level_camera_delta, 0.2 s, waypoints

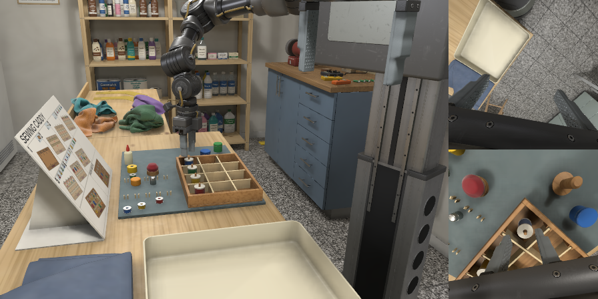R -113 422 1171, 0 100 0, 39 0 92, 40. L 144 59 458, 0 100 0, 60 0 -80, 110. Base. Camera 505, 0 34 94, 100 -1 0

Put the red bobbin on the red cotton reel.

R491488466500499500500 L500500500
